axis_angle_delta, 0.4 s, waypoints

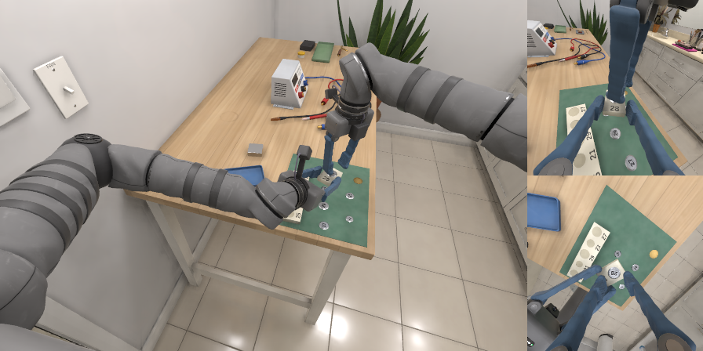R 618 -54 135, 0 0 -100, 64 -76 0, 34. L 593 -34 106, 79 -45 -42, -49 -87 -1, 43. Camera 98 18 605, 67 16 -72, 23 -97 0

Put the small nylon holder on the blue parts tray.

right position: 0.8 -4.3 2.2
left position: 0.8 7.7 -1.1; rotation: 0.02 -0.02 1.00 16.7; gripper: 3.0
